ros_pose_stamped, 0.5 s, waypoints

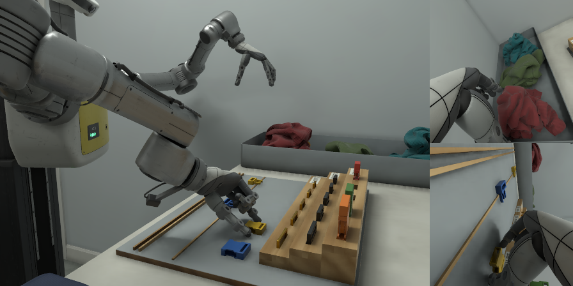R 539 -299 25, 66 -25 -70, 40 92 4, 31, tips 13 18 134, 16 83 135, 7 47 81, -11 43 72. L 591 325 294, 0 0 -100, -100 0 0, 104, tips 9 10 133, 25 -112 135, 6 -113 135, -11 -113 131. Base. Camera 490 -987 329, -3 98 -19, 100 3 0
right_pose: {position: {x: 0.5394, y: -0.2991, z: 0.0250}, orientation: {x: 0.195, y: 0.902, z: -0.059, w: 0.380}}
right_gripper: {position: 0.0311}
right_thumb: {thumb_x: 0.0132, thumb_y: 0.0176, thumb_z: 0.1339}
right_index: {index_x: 0.0163, index_y: 0.0831, index_z: 0.1353}
right_middle: {middle_x: 0.0071, middle_y: 0.0467, middle_z: 0.0806}
right_ring: {ring_x: -0.0109, ring_y: 0.0431, ring_z: 0.0718}
left_pose: {position: {x: 0.5913, y: 0.3247, z: 0.2938}, orientation: {x: 0.707, y: -0.707, z: -0.001, w: 0.001}}
left_gripper: {position: 0.1037}
left_thumb: {thumb_x: 0.0088, thumb_y: 0.0099, thumb_z: 0.1331}
left_index: {index_x: 0.0249, index_y: -0.1125, index_z: 0.1348}
left_middle: {middle_x: 0.0065, middle_y: -0.1126, middle_z: 0.1353}
left_ring: {ring_x: -0.0114, ring_y: -0.1133, ring_z: 0.1313}
base: {forward: 0.0000, left: 0.0000, turn_left: 0.000}

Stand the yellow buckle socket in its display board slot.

right_pose: {position: {x: 0.5396, y: -0.2992, z: 0.0250}, orientation: {x: 0.196, y: 0.902, z: -0.058, w: 0.380}}
right_gripper: {position: 0.0216}
right_thumb: {thumb_x: 0.0146, thumb_y: 0.0242, thumb_z: 0.1340}
right_index: {index_x: 0.0163, index_y: 0.0755, index_z: 0.1353}
right_middle: {middle_x: 0.0071, middle_y: 0.0467, middle_z: 0.0808}
right_ring: {ring_x: -0.0109, ring_y: 0.0432, ring_z: 0.0720}
left_pose: {position: {x: 0.5910, y: 0.3245, z: 0.2940}, orientation: {x: 0.707, y: -0.707, z: -0.001, w: 0.001}}
